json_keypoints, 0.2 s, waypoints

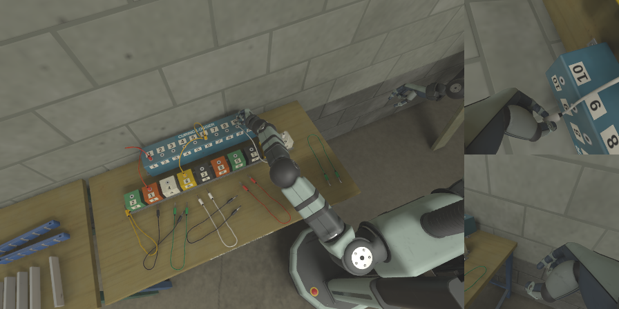R 505 -306 1074, 7 57 -82, 99 -14 -1, 15, tips 13 20 104, 12 59 106, 6 36 62, -8 34 55. L 751 300 972, 48 61 -63, -78 63 2, 3, tips 14 -28 105, 13 -50 106, 6 -38 54, -8 -36 48. Base. Camera 113 517 1915, 45 -12 -89, -36 -93 -6
{"right": {"points": [496.7, -374.9, 1172.0, 487.9, -303.7, 1074.2, 523.0, -308.5, 1073.9], "thumb": [12.5, 19.8, 104.4], "index": [12.5, 59.3, 105.5], "middle": [5.6, 36.1, 61.8], "ring": [-8.4, 33.9, 55.3]}, "left": {"points": [693.1, 226.7, 1047.1, 741.9, 307.5, 972.1, 759.8, 292.9, 971.7], "thumb": [14.4, -28.2, 105.0], "index": [13.1, -49.9, 105.5], "middle": [5.6, -37.8, 53.9], "ring": [-8.3, -35.6, 47.7]}, "base": [0.0, 0.0, 0.000]}

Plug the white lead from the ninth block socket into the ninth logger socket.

{"right": {"points": [497.3, -374.4, 1172.4, 487.9, -304.1, 1073.9, 523.6, -309.0, 1073.6], "thumb": [12.5, 19.2, 104.8], "index": [12.4, 59.0, 105.5], "middle": [5.6, 36.2, 62.0], "ring": [-8.4, 34.2, 55.1]}, "left": {"points": [692.8, 227.9, 1041.0, 743.6, 307.1, 965.7, 759.1, 294.5, 965.6], "thumb": [15.0, -35.8, 102.4], "index": [14.3, -42.5, 103.7], "middle": [5.5, -37.8, 53.5], "ring": [-8.3, -35.6, 47.8]}, "base": [-0.4, 0.3, 0.000]}
